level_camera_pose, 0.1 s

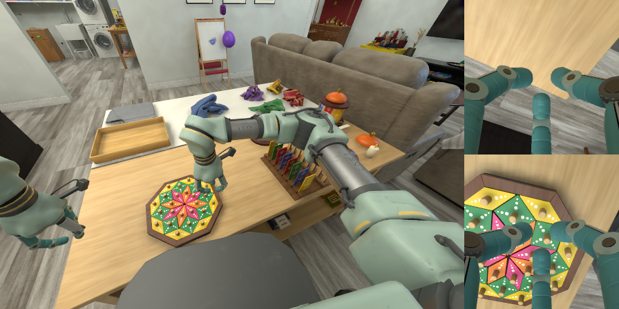R -65 460 329, 5 100 8, 12 7 -99, 20, tips 0 -18 146, 16 9 147, -16 9 146. L -416 436 165, 0 100 0, 99 0 -13, 20, tips 0 19 146, 15 -9 146, -15 -9 147. Base. Head -12 43. Camera 586, 0 68 73, 100 0 0
R484615332505600508512507401020t500500500i500500500m500500500 L396609291500600500599500487020t500500500i500500500m500500500 B500500500 E500500

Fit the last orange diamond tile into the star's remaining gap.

R504611333504600506512505401021i499500500m500500501
